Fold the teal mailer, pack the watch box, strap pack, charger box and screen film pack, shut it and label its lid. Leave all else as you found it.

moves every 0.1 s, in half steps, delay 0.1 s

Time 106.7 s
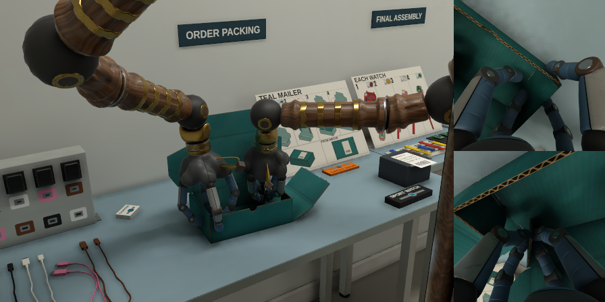C520 R524638534500594534428476566001t500491677i511503678m500511678r490499676e624560486 L488636500514599500527497404055t500554680i530500679m496480675r462503678e441519414

Lr510505497
L499504502m497500499r508495499
L499510502498500503500m497500499r507487500
L499518502493500508500m497499499r505487501
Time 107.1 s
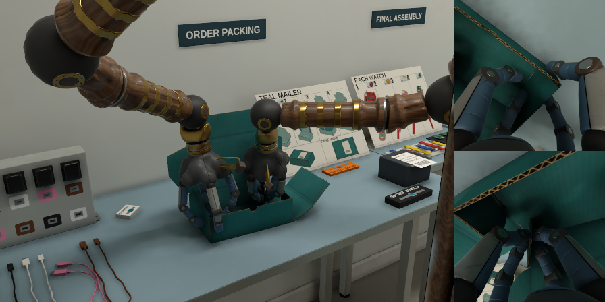C520 R524638534500594535428476566001t500491677i511503678m500511678r490499676e624560486 L488636500513599500527496404055t500554680i530500679m496479674r465508678e442519415

L498524503491500509500r503487501
L498524503491500509500r502487499
L498516503m496497501r501490498
hold
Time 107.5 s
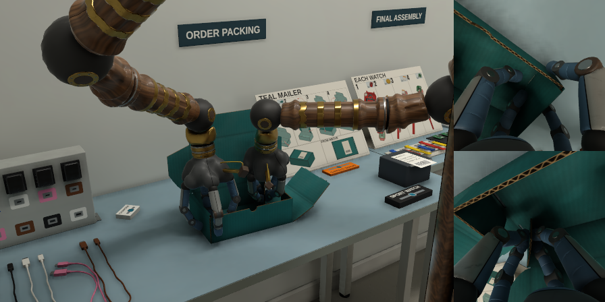C520 R524638534500594534428476566001t500491677i511503678m500511678r490499676e624560486 L488640500508599493527491404054t500553680i530500679m498480673r463494680e446520420

hold
hold
Li492500500r508511501
Lr508512501
